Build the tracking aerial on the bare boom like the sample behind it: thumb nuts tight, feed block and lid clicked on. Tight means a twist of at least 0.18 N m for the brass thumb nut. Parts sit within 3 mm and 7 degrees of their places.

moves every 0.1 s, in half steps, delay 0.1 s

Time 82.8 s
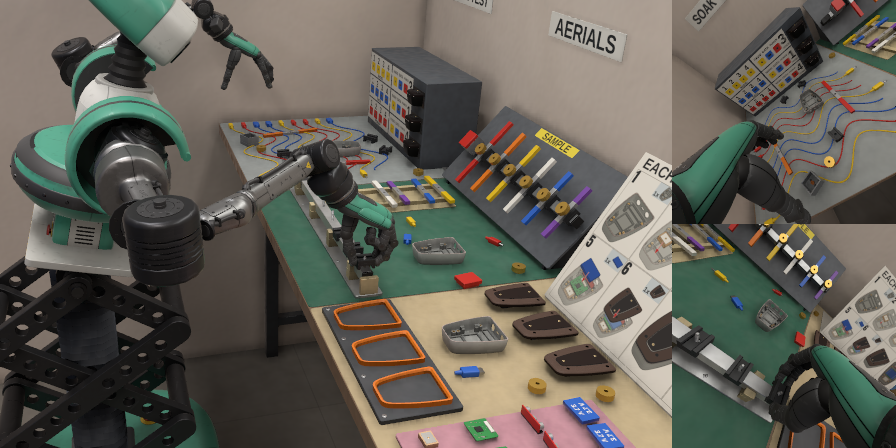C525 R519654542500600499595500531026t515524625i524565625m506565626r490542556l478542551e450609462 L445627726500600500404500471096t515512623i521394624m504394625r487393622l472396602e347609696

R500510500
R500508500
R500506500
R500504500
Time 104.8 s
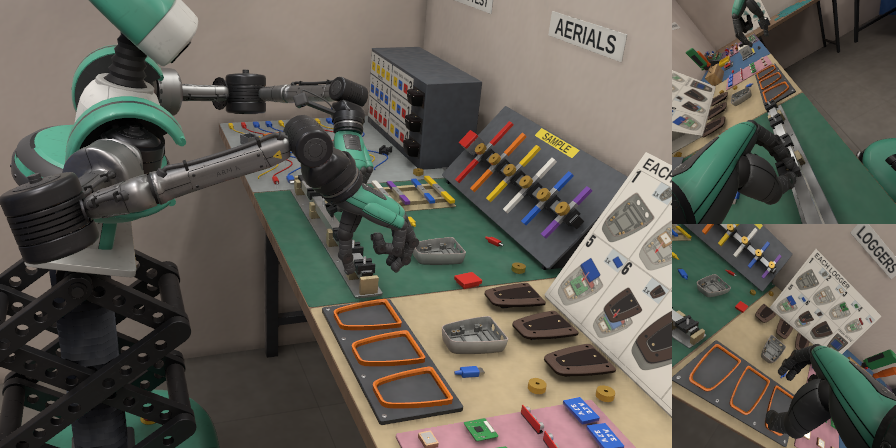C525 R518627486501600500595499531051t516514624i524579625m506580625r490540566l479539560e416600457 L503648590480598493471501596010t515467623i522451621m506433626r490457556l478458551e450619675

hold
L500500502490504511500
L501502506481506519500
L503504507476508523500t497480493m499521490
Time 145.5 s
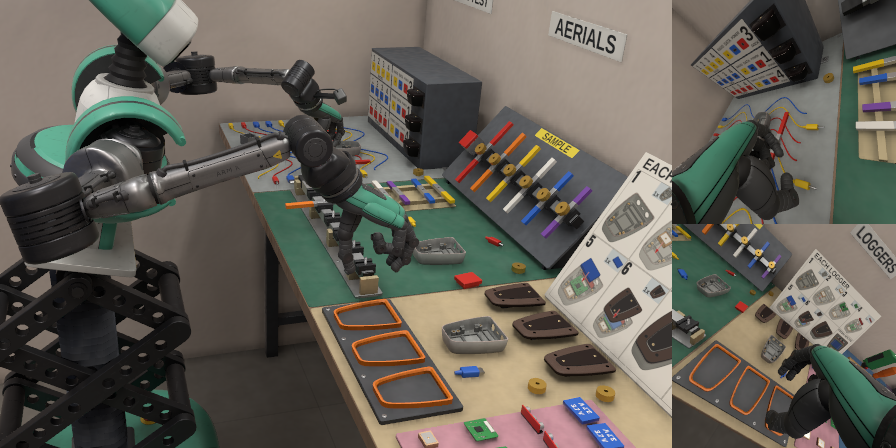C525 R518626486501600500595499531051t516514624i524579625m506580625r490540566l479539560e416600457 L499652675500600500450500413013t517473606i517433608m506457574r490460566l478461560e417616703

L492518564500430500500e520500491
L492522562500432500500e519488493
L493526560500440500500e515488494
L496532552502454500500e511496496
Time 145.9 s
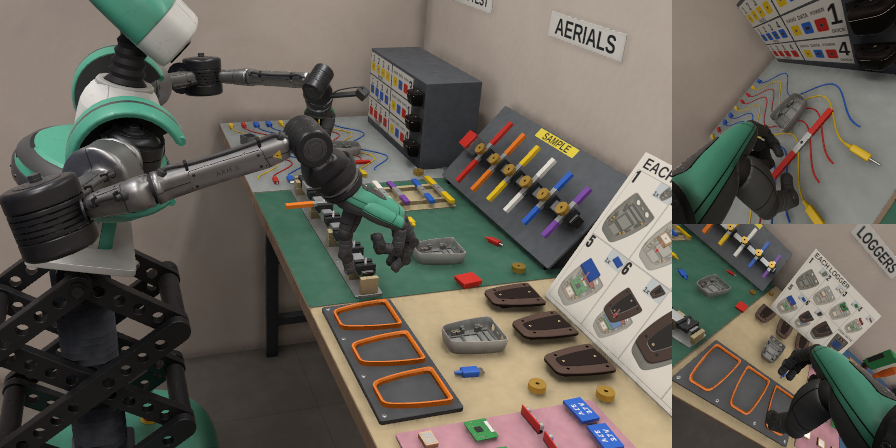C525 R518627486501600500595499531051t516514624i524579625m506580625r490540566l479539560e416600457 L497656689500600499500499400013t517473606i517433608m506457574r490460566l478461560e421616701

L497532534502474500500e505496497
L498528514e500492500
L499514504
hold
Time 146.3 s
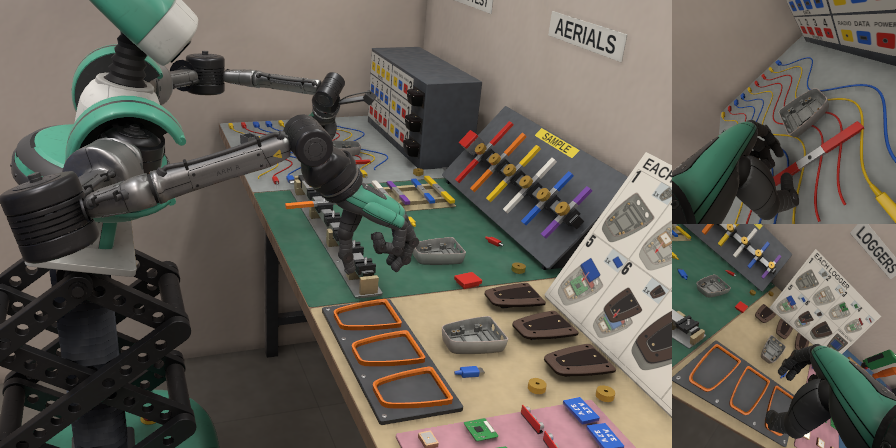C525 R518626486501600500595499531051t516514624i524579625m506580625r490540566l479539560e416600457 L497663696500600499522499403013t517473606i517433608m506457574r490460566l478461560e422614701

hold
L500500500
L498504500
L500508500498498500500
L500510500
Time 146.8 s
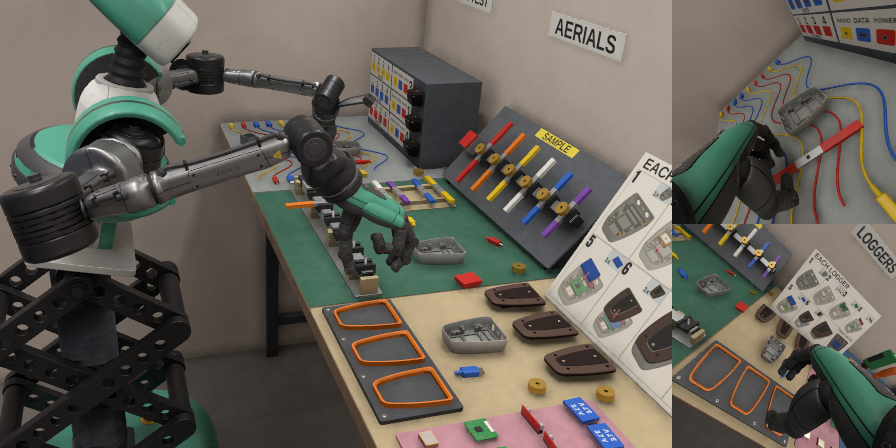C525 R518627486501600500595499531051t516514624i524579625m506580625r490540566l479539560e416600457 L497664696500600500522500402013t517473606i517433608m506457574r490460566l478461560e422614701

L500510500500500500500
L500510500
L500510500
L500512500
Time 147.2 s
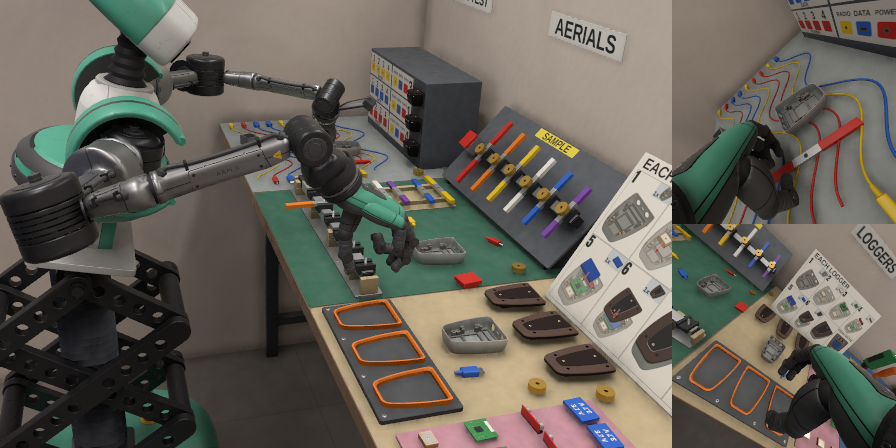C525 R518627486501600500595499531051t516514624i524579625m506580625r490540566l479539560e416600457 L497666697500600499523499403013t517473606i517433608m506457574r490460566l478461560e422615701

L500512500
L500510500
L500510500
L498510500
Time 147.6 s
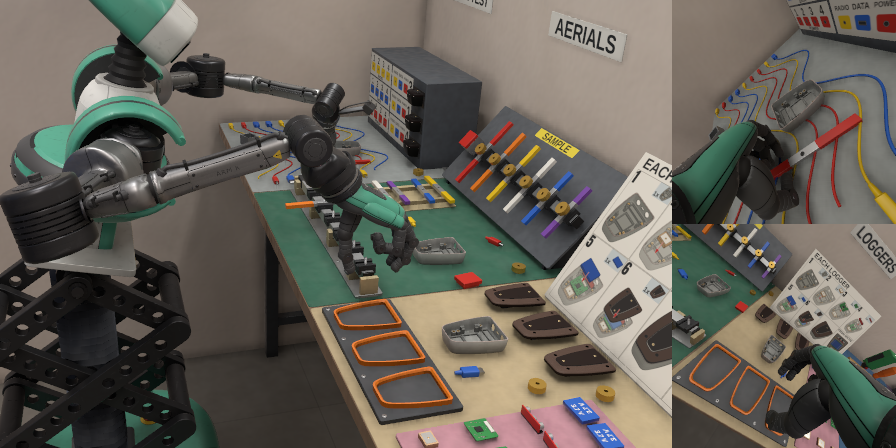C525 R518627486501600500595499531051t516514624i524579625m506580625r490540566l479539560e416600457 L497669697500600499523499403013t517473606i517433608m506457574r490460566l478461560e422616701

L498510500
L500510500
L500510500
L500508500
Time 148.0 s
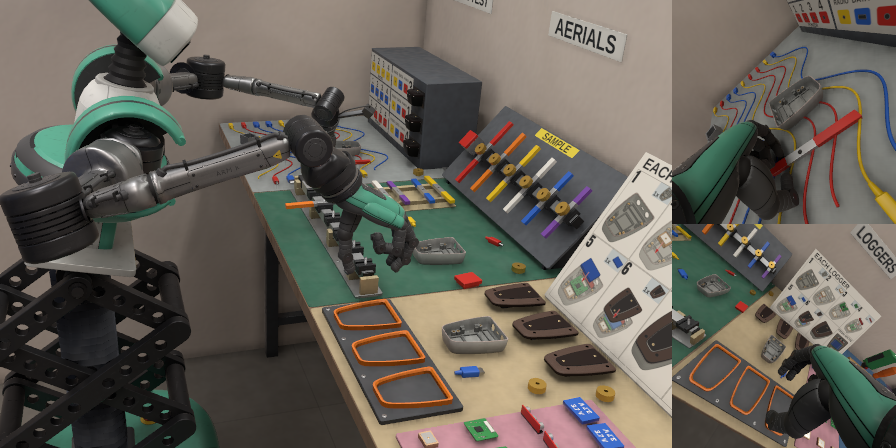C525 R518627486501600500595499531051t516514624i524579625m506580625r490540566l479539560e416600457 L497671697500600499523499403012t517473606i517433608m506457574r490460566l478461560e422617700

L500498500
Li500499501
hold
hold
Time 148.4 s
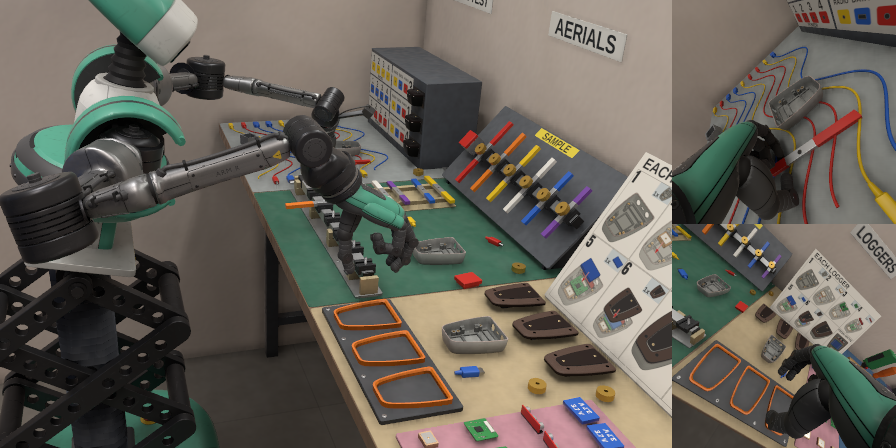C525 R518627486501600500595499531051t516514624i524579625m506580625r490540566l479539560e416600457 L497671697500600499523499403013t517473606i517433608m506457574r490460566l478461560e422617700

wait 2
Lt500495500i500505500
hold
L500500498i500505500
Li500505500
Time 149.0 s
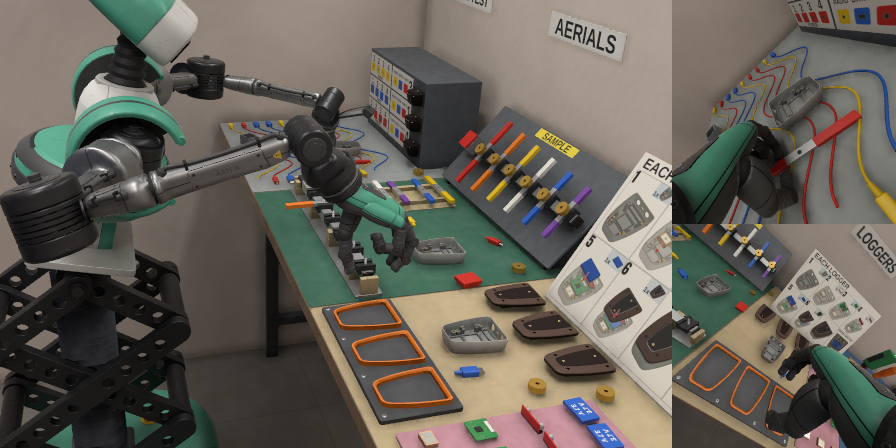C525 R518627486501600500595499531051t516514624i524579625m506580625r490540566l479539560e416600457 L497671697500600499523499403008t517469606i518436608m506457574r490460566l478461560e422617700

Lt500499500i500505500
Lt500499500i500505500
Lt500497500i500505500
Lt500496500i500503500
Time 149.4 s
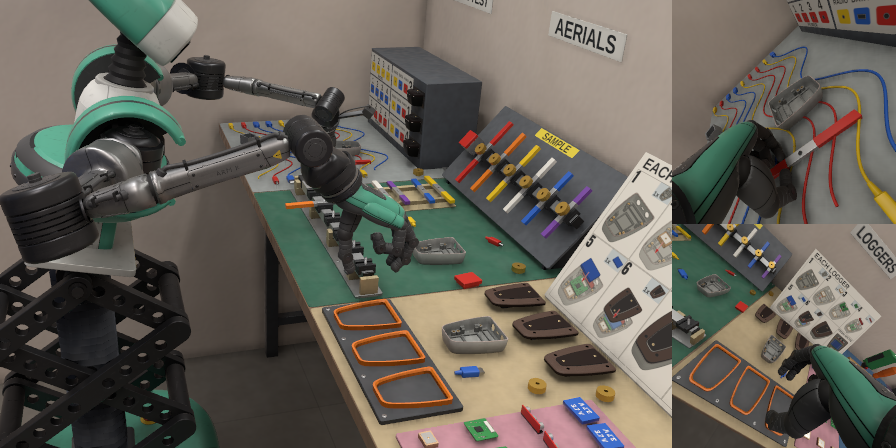C525 R518627486501600500595499531051t516514624i524579625m506580625r490540566l479539560e416600457 L497671696500600499523499403003t517467606i518441608m506457574r490460566l478461560e422617700

Lt501498499i501503498
L500502500t501495497i501506496m500500497r500500497l501500497
Lt501492495i502509494
Li502508495m500500497r500500497
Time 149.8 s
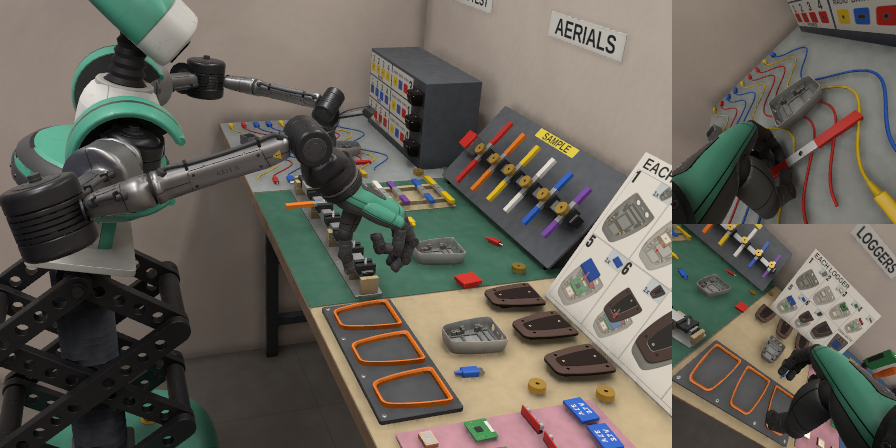C525 R518627486501600500595499531051t516514624i524579625m506580625r490540566l479539560e416600457 L497671696500600499523499403001t518466606i519443608m506457573r490460565l479461559e422617700

L500502500t501491496i502509495m500500497r500500497l501500498
Lm500500497l501500498
Lm500500497r500500497l500500498
Lm500500497r500500497l500500498
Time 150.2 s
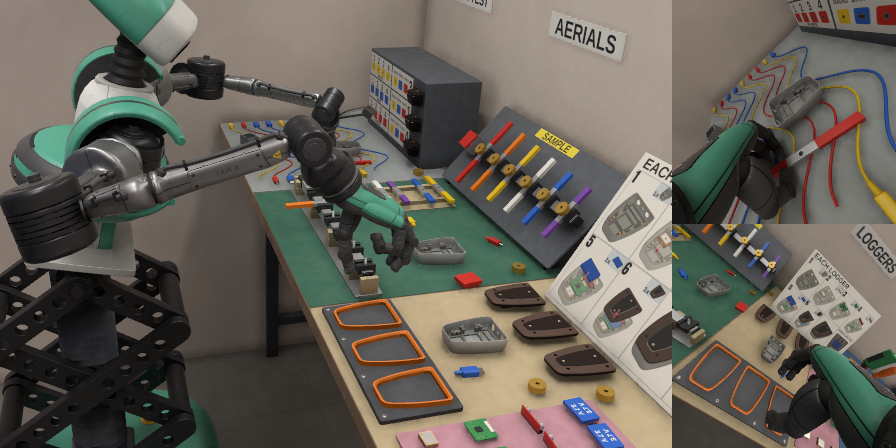C525 R518627486501600500595499531051t516514624i524579625m506580625r490540566l479539560e416600457 L497671696500600499523499403001t518466606i519443608m506456569r490460561l479461555e422617700

hold
Lm500500497r500499497l500499498
hold
hold
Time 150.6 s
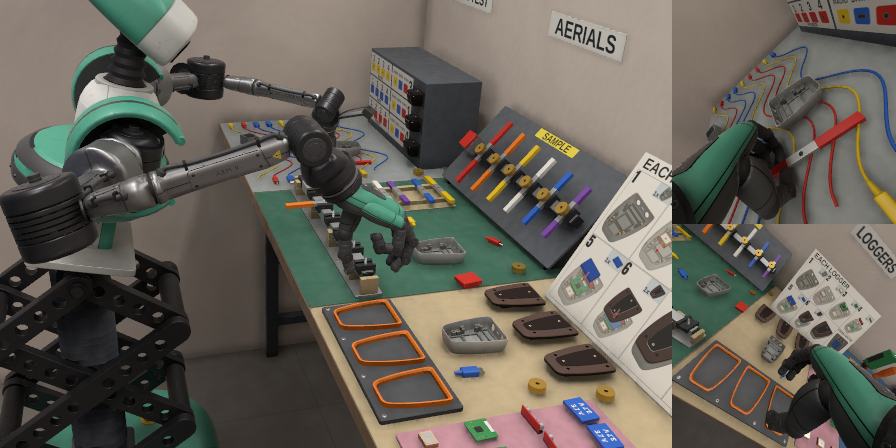C525 R518627486501600500595499531051t516514624i524579625m506580625r490540566l479539560e416600457 L497671696500600499523499403001t518466606i519443608m506456565r490460558l479460553e422617700

L500482500m500499498r499499499l500499499
L501462496500502500500
L500450486500516500500
L500452472500532500500r500498499l500499499
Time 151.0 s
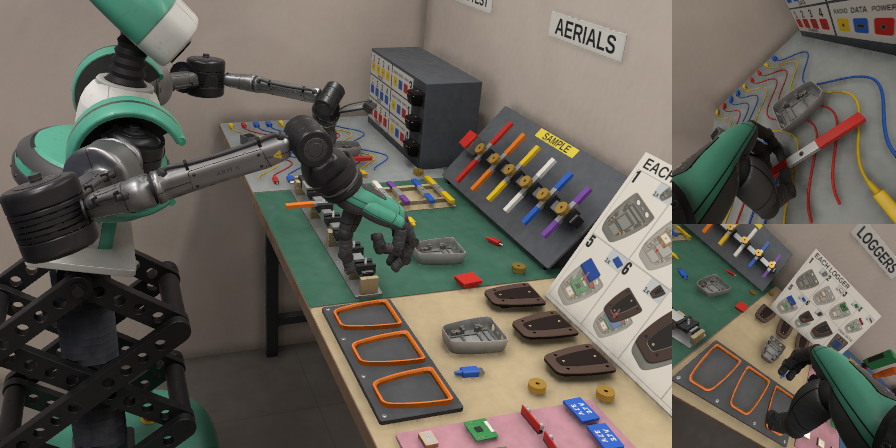C525 R518627486501600500595499531051t516514624i524579625m506580625r490540566l479539560e416600457 L497666696500600499521499402001t518466606i519443608m506455563r490459557l478459552e422616701

L502462464500546500500
L502472462500554502500
L502478462500558502500
L503482458498558500500e474486512
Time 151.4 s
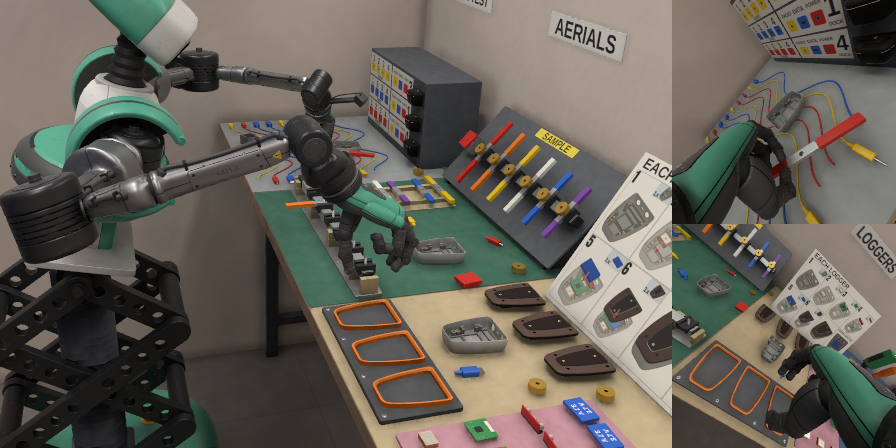C525 R518627486501600500595499531051t516514624i524579625m506580625r490540566l479539560e416600457 L497659688499600499486499401001t518466606i519443608m506455562r490457556l478458551e419613703

L503484458498558500500e472486512
L503484456500558500500e474490510
L503486456500558500500
L503490456500558502500
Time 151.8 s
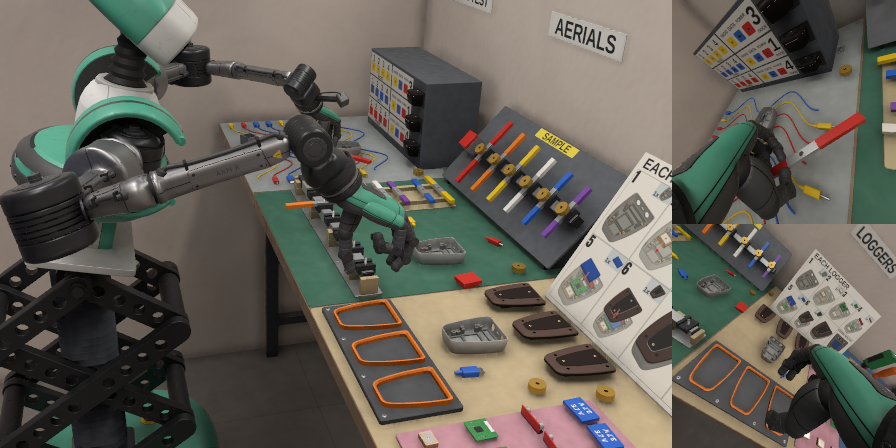C525 R518626486501600500595499531051t516514624i524579625m506580625r490540566l479539560e416600457 L498655679499600500445499416001t518466606i519443608m506455562r490457556l478458551e413611705

L503490456498558502500
L503488456498558500500
L503490456498558500500
L503490456500558500500
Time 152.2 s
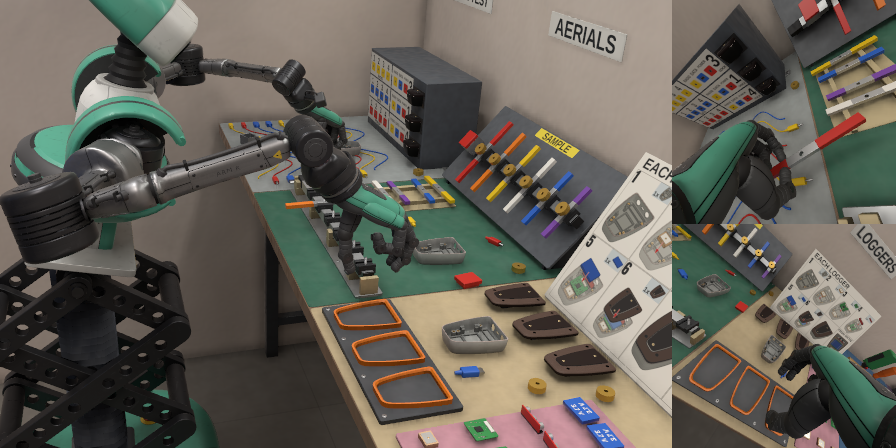C525 R518627486501600500595499531051t516514624i524579625m506580625r490540566l479539560e416600457 L499653669498600500415499447001t518466606i519443608m506455562r490457556l478458551e409611706

L503492456500558500500e490494502
L503492456500558500500e491492503
L503492456500558500500
L503494456500560502500
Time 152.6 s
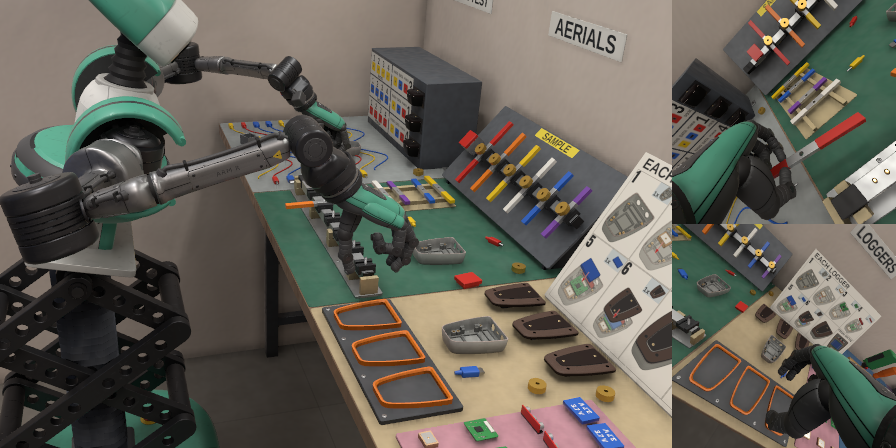C525 R518627486501600500595499531051t516514624i524579625m506580625r490540566l479539560e416600457 L499652660498600502401499487001t518466606i519443608m506455562r490457556l478458551e407610707

L503494456498560502500
L503494454498558500500
L503496454500558500500
L501496454500558500500
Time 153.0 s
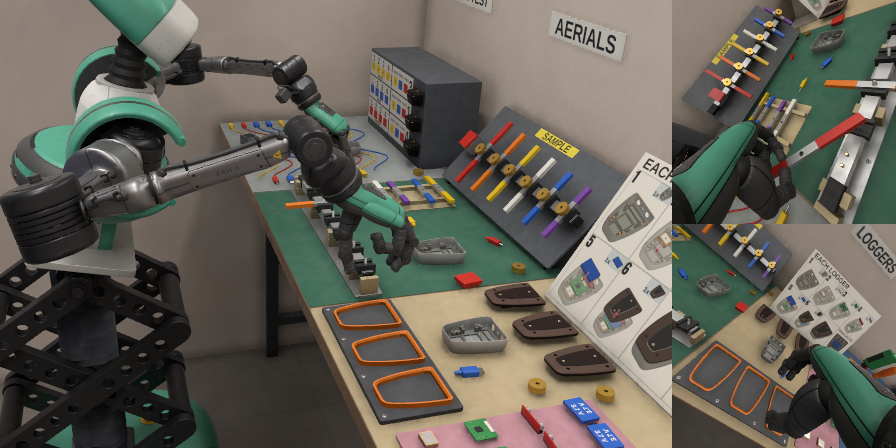C525 R518626486501600500595499531051t516514624i524579625m506580625r490540566l479539560e416600457 L500651650499600502405498530001t518466606i519443608m506455562r490457556l478458551e408610706

L503496456500558500500
L503496456500558500500e532500489
L503496456500558500500
L503496454500560500500
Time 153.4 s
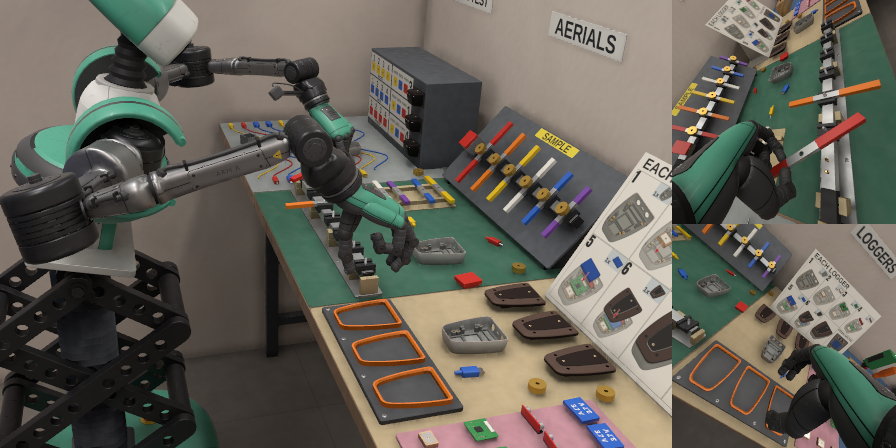C525 R518627486501600500595499531051t516514624i524579625m506580625r490540566l479539560e416600457 L500650641500600503426498567001t518466606i519443608m506455562r490457556l478458551e415611704

L501498454500560500500
L501500454500556500500
L504502450500544500500
L504504450500532500500
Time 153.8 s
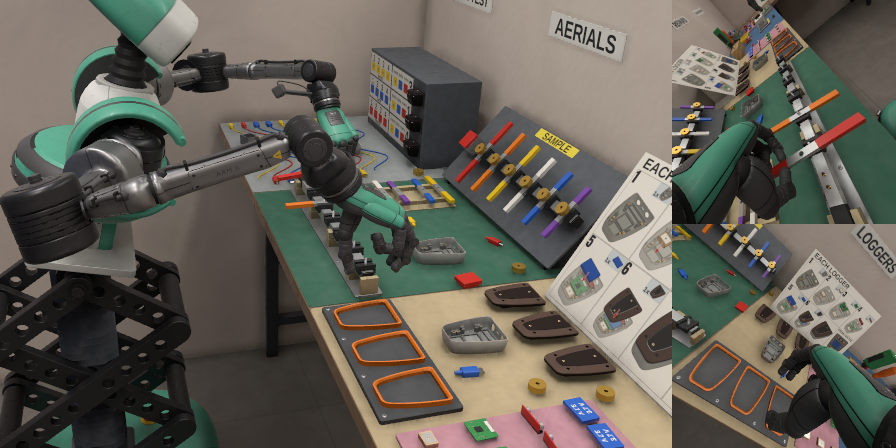C525 R518627486501600500595499531051t516514624i524579625m506580625r490540566l479539560e416600457 L501650631501600503460498592001t518466606i519443608m506455562r490457556l478458551e424613700

L501510468500516500500
L500516488e507500495
hold
L500502500
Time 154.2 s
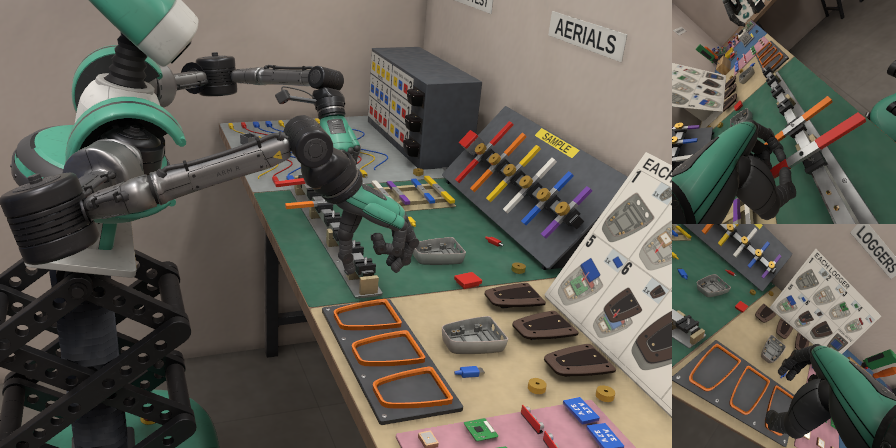C525 R518627486501600500595499531051t516514624i524579625m506580625r490540566l479539560e416600457 L501652625501600503470497595001t518466606i519443608m506455562r490457556l478458551e430614696

hold
hold
L500500502500502500500
L498504502
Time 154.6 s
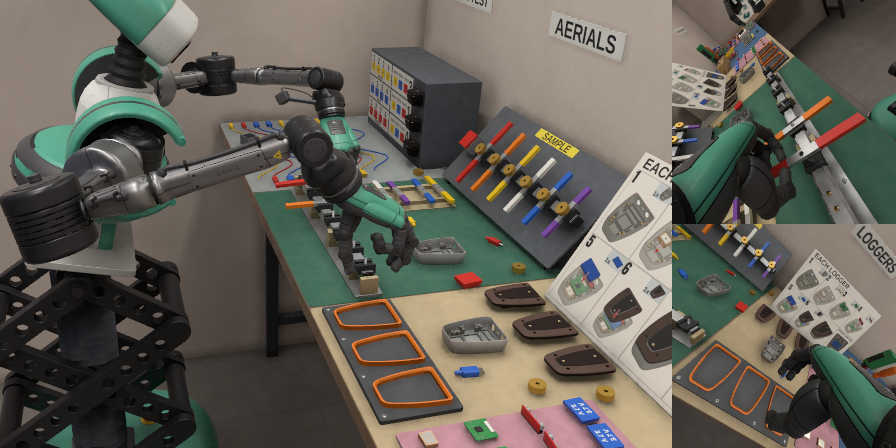C525 R518627486501600500595499531051t516514624i524579625m506580625r490540566l479539560e416600457 L501652625501600503470498595001t518466606i519443608m506455562r490457556l478458551e430614696

L498506500
L500508500
L500508500
L500506500
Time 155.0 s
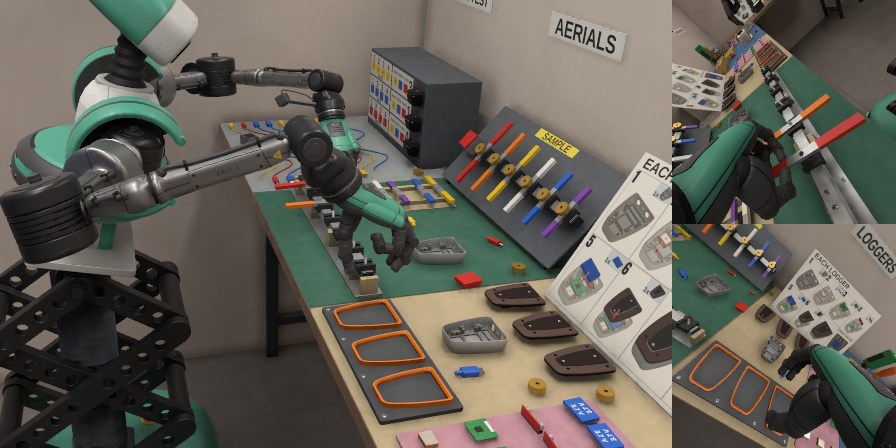C525 R518627486501600500595499531051t516514624i524579625m506580625r490540566l479539560e416600457 L501654625501600503470498595001t518466606i519443608m506455562r490457556l478458551e430615696

L500506500
L500506500
L500508500
L500510500
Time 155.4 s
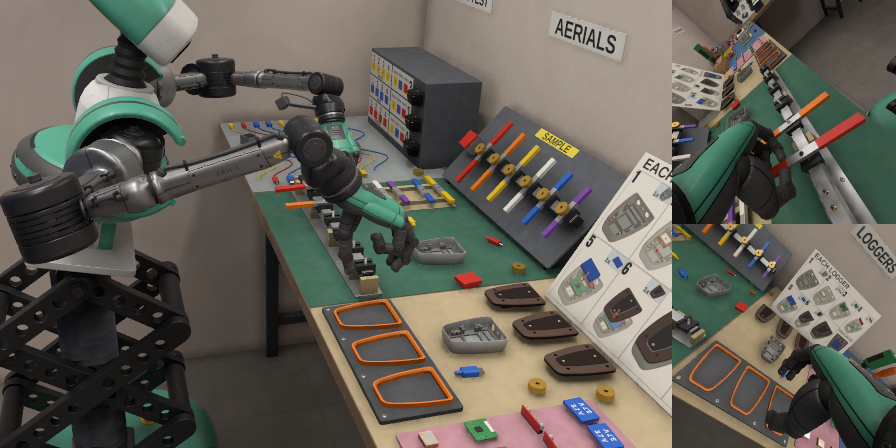C525 R518627486501600500595499531051t516514624i524579625m506580625r490540566l479539560e416600457 L501655625501600503470498595001t518466606i519443608m506455562r490457556l478458551e430616696

L500510500
L498510500
L498508500
L500506502
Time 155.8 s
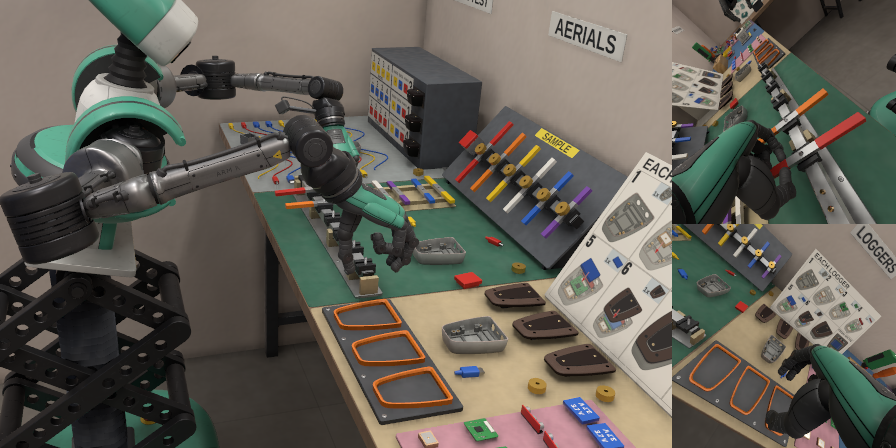C525 R518627486501600500595499531051t516514624i524579625m506580625r490540566l479539560e416600457 L501658625501600503470498595001t518466606i519443608m506455562r490457556l478458551e430617696

L500504502
L500502500
hold
hold
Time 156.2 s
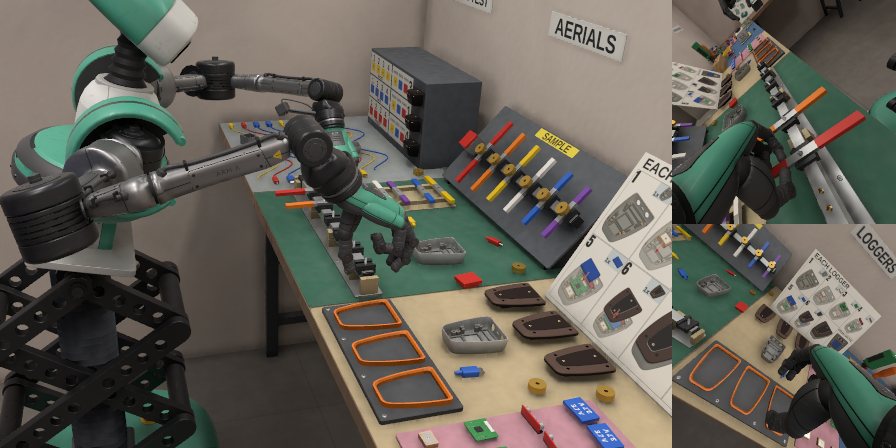C525 R518627486501600500595499531051t516514624i524579625m506580625r490540566l479539560e416600457 L501658625501600503470498595001t518466606i519443608m506455562r490457556l478458551e429617696

hold
Lt501495498i501505498
L500498500t501500500i500501500
Lt500501500i500499500
L500496500t500502500i500498500
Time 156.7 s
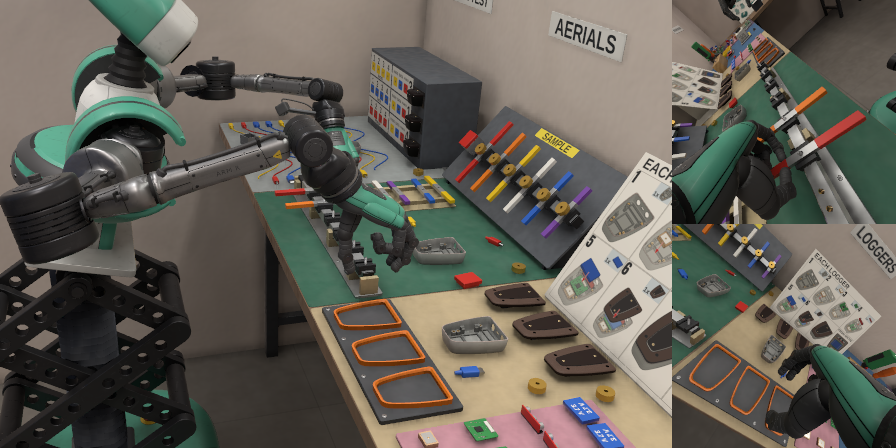C525 R518627486501600500595499531051t516514624i524579625m506580625r490540566l479539560e416600457 L501658625501600503470498595002t518466606i519443608m506455562r490457556l478458551e429617696

L500484500t500503500i500498499
L500468500t500503500i500497500
L500452500t499508501i498491500m500501504r500502504l500501503
L498444500i498491500m500502507
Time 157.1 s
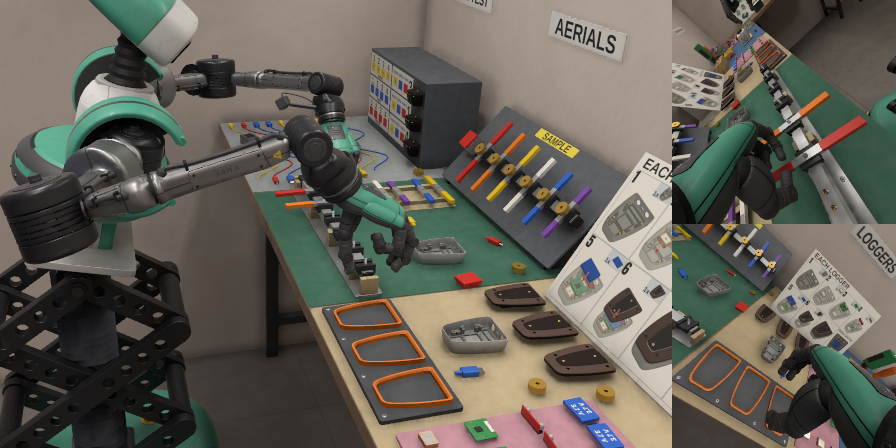C525 R518627486501600500595499531051t516514624i524579625m506580625r490540566l479539560e416600457 L502654625501600503470498595007t518470606i519439608m506455563r490457556l478458551e430616696

L498446500t499504500m500501509r500502507l501502506e504476499
L500456500l500501503e502478498
L500476500m500499504r500500504l500500503
Lm500499502r500500502l500500502
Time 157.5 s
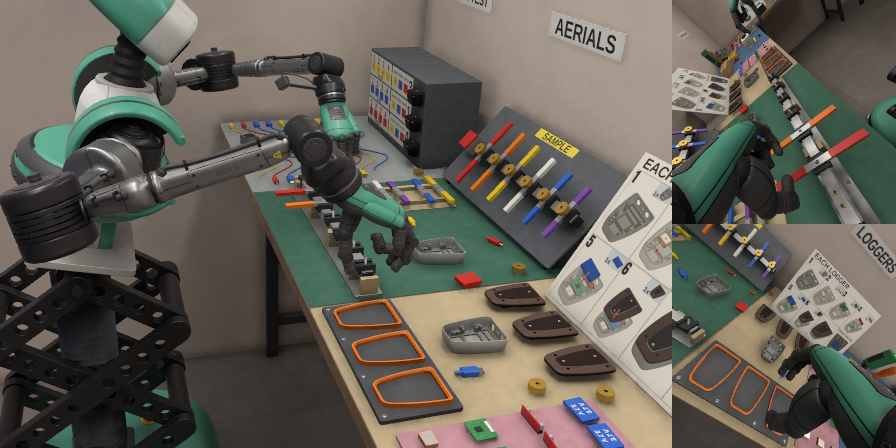C525 R518626486501600500595499531051t516514624i524579625m506580625r490540566l479539560e416600457 L501644625501600503470498595016t517475607i517431608m506457572r490460563l478460556e431611696

Lm500500502r500500502
L500500500
Lr500500501l501500501
Lt501503504i499496506
Lt501512513i498485514
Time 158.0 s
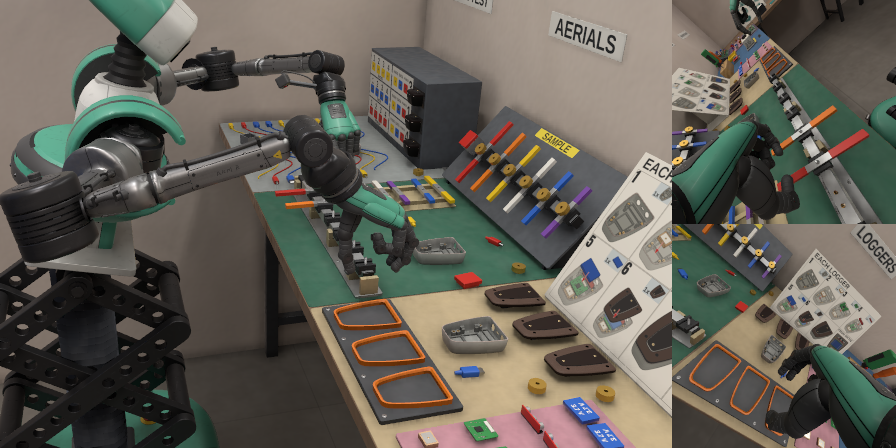C525 R518627486501600500595499531051t516514624i524579625m506580625r490540566l479539560e416600457 L501643625501600503470498595016t517475607i517431608m506457574r490459565l478460559e431611696

Lt500525517i498472516l500501501
Lt498531511i499470508
hold
hold
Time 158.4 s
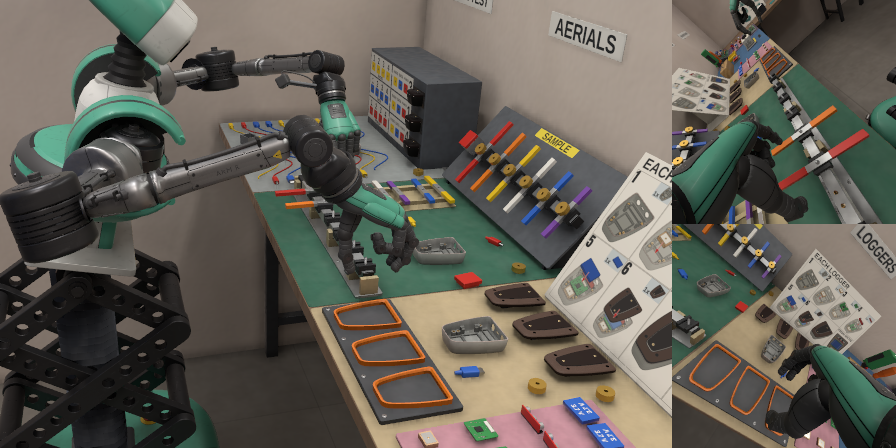C525 R518627486501600500595499531051t516514624i524579625m506580625r490540566l479539560e416600457 L501643625501600503470498595061t517504624i515398625m506457574r490460566l478461560e431611696

Lt499505499
Li500499500
hold
L502500502t500492502i500509502
L514500512498492500500t500486502i500512502
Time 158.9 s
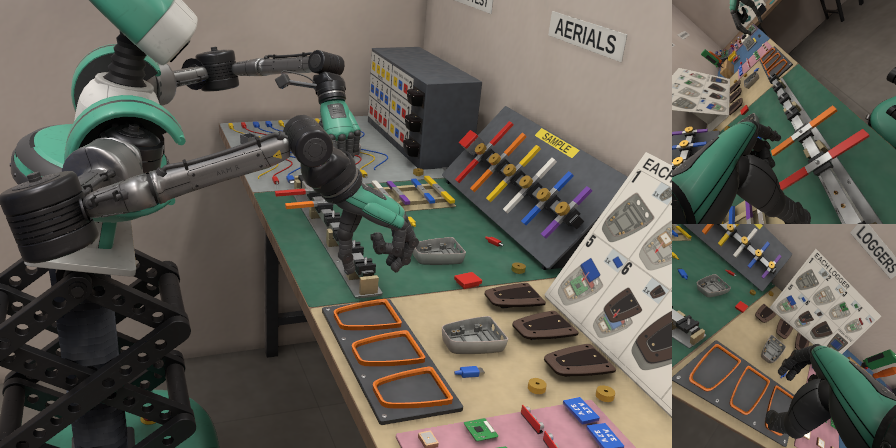C525 R518627486501600500595499531051t516514624i524579625m506580625r490540566l479539560e416600457 L501643625501600503470498595071t515512623i515394624m506457574r490460566l478461560e431611696

L529500525498480500500t500484501i500511501
L537500532500460500500t500488500i500510500
L541500535500442500500t500490500i500511500
L543500537498432500500t500488500i500511500e486484510
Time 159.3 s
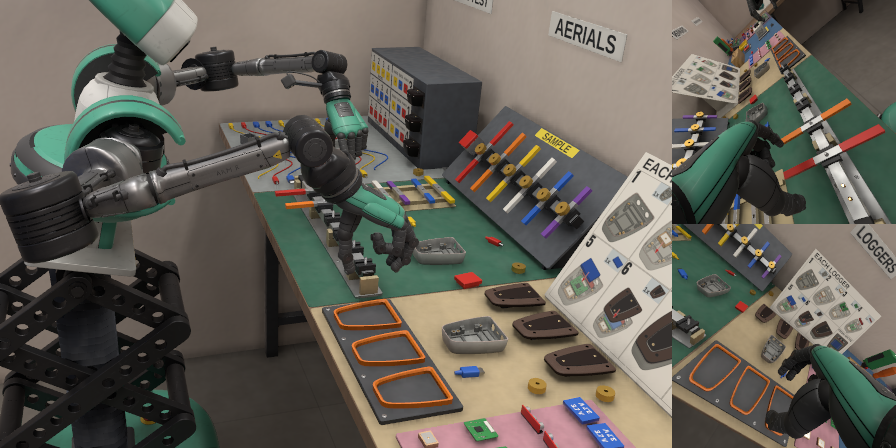C525 R518627486501600500595499531051t516514624i524579625m506580625r490540566l479539560e416600457 L507644629501600502456498590047t515495625i515409626m506457574r490460566l478461560e430611696

L543502539498430498500t500488500i500511500e489482508
L543506539500430498500t500490500i500511500e495484503
L543508537500430500500t500491500i500512500
L543510535500430498500t500492500i500513500
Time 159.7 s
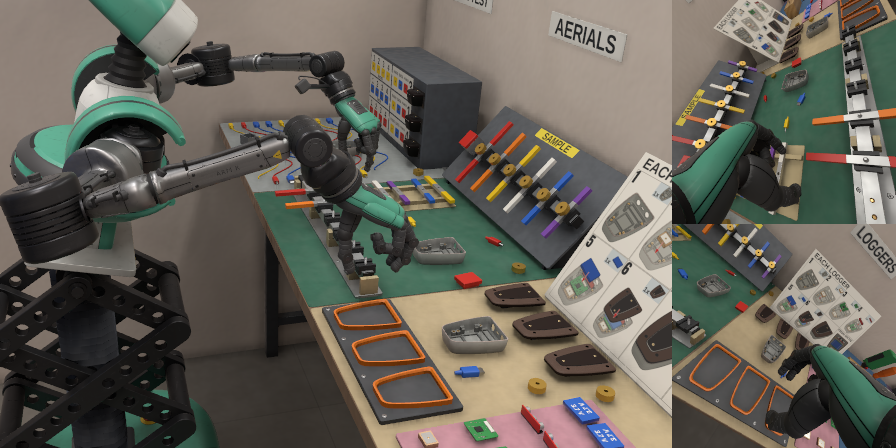C525 R518627486501600500595499531051t516514624i524579625m506580625r490540566l479539560e416600457 L516645637499600501418499557026t515482625i515423626m506457574r490460566l478461560e428608698

L541516535500428498500t500491500i500506500
L539524534500428498500t500496500i500505500
L536530532500430498500
L529538525500436498500t500496498i501507498m500500499e527502480
